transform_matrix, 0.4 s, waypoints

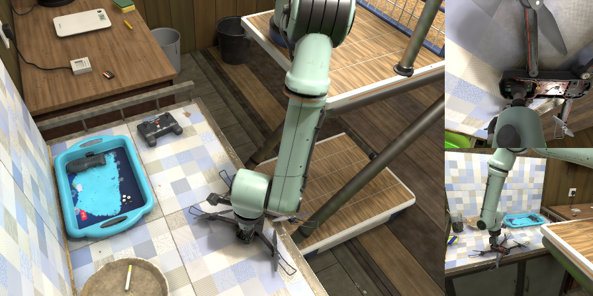R 628 344 706, 0 0 -100, -59 -80 0, 0. Camera 872 731 1533, -28 -61 -74, -91 42 0
matrix: 0.804 -0.595 0.001 0.628 -0.595 -0.804 0.001 0.344 0.000 -0.002 -1.000 0.706; gripper: 0.000

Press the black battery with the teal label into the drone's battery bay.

matrix: 0.803 -0.597 -0.002 0.628 -0.597 -0.803 -0.002 0.342 0.000 0.003 -1.000 0.714
